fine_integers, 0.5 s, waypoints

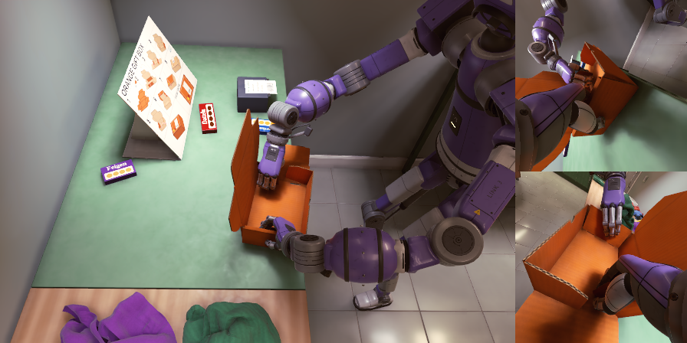R 530 -16 816, -5 -3 -100, 47 88 -5, 10, tips 15 33 124, 20 59 124, 4 58 124, -12 63 122. L 583 212 843, 52 -14 -84, 27 96 0, 16, tips 16 -54 119, 21 -86 126, 4 -84 125, -13 -82 122. Base. Camera 729 719 1773, -12 -63 -77, -99 12 6
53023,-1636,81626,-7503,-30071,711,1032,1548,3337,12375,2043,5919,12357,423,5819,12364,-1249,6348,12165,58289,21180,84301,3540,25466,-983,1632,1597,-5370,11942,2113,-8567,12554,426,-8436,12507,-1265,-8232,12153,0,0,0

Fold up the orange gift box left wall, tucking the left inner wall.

52747,-1824,80701,-7450,-30005,941,1512,1522,3150,12394,2080,6281,12488,427,6198,12550,-1249,6248,12165,58473,21307,84604,3497,25444,-1032,0,1959,-8064,10555,2087,-6153,12238,431,-6854,12238,-1260,-7253,12012,2,8,3
